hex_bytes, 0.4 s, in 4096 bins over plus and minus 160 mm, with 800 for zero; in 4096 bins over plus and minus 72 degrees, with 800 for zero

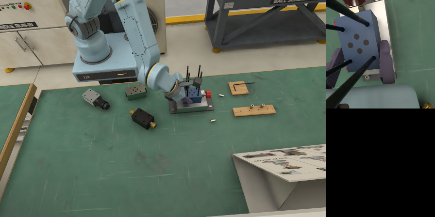R 66 588 430, 62 79 4, 7 0 -100, 58. Base. Camera 654, -5 83 56, 100 5 0

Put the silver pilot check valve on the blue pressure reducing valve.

7E97FF7B98008008002AF800800800
